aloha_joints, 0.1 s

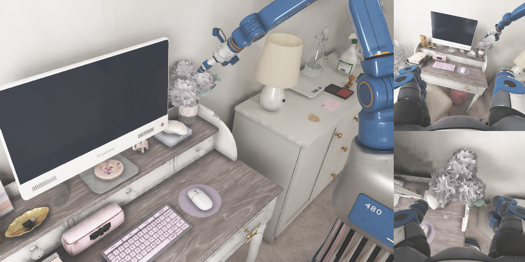R joints 129 14 69 109 97 -28 -8, 172 -711 414, 7 -63 -77, -100 -8 -2, 99, tips 0 -62 116, 16 60 117, -15 60 117. L joints 1 29 -15 120 74 74 -47, 431 55 458, 13 -98 -16, -96 -16 22, 115, tips 0 72 116, 15 -71 117, -15 -71 117. Torso joints 370. Camera 1056 24 953, -60 -54 -60, -70 71 6
[0.011, 0.499, -0.258, 2.086, 1.285, 1.297, -0.820, 1.00, 0.000, 0.072, 0.116, 0.015, -0.071, 0.117, -0.015, -0.071, 0.117, 2.259, 0.249, 1.204, 1.908, 1.686, -0.486, -0.134, 0.87, 0.000, -0.062, 0.116, 0.016, 0.060, 0.117, -0.015, 0.060, 0.117, 0.370]

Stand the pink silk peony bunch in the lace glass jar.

[0.009, 0.498, -0.258, 2.089, 1.286, 1.294, -0.821, 1.00, 0.000, 0.072, 0.116, 0.015, -0.071, 0.117, -0.015, -0.071, 0.117, 2.257, 0.254, 1.204, 1.904, 1.687, -0.489, -0.139, 0.87, 0.000, -0.062, 0.116, 0.016, 0.060, 0.117, -0.015, 0.060, 0.117, 0.370]
